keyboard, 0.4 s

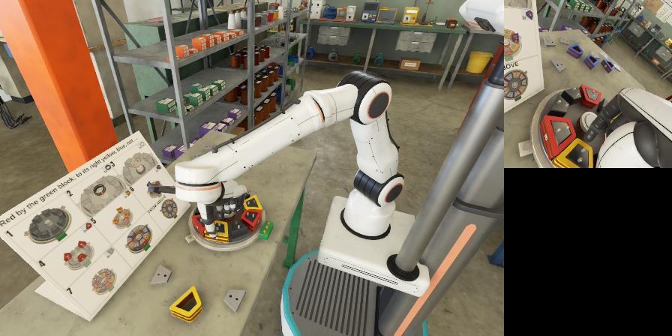R -98 585 550, -1 100 -1, 21 1 98, 31, tips 21 30 176, 21 101 178, 9 64 89, -15 61 80, -31 60 72. Base. Camera 660, 0 58 81, 100 0 0

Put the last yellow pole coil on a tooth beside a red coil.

> a19 r29 s73 q21 z15 thumb 0 -9 0 index 0 11 0 middle 0 -1 12 ring 1 -4 8 little 1 -3 8
